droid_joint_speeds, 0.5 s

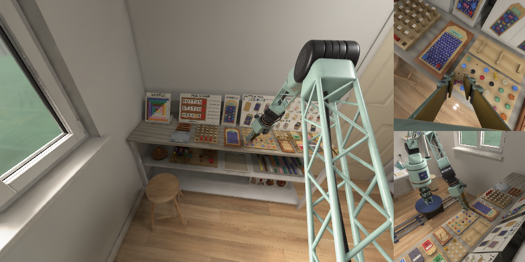R joints 8 57 84 34 24 -65, 1037 -67 68, 34 18 -92, 45 -89 -1, 27. Torso joints 176. Base. Camera 67 222 821, 80 11 -59, 14 -99 0

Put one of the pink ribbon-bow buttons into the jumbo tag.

[-0.26, -0.01, 0.03, -0.65, -0.23, 1.35, 0.87, 0.000, 0.000, 0.000, 0.000]
